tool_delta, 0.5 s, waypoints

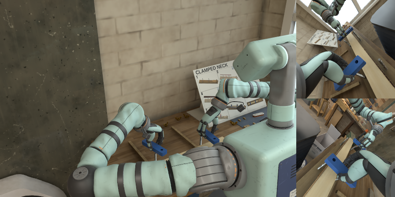R 219 638 930, 0 100 0, -90 0 -44, 23, tips 13 20 104, 18 56 105, 3 56 105. L 5 633 856, -1 100 1, -74 0 -67, 23, tips 13 -19 104, 17 -55 105, 3 -55 105. Base. Camera 775, -2 45 89, 100 4 0

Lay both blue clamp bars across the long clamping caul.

R507507507499500494485t501514496i500492498m500496498 L545509512500501526485t501486496i500510497m500506498 B500500500
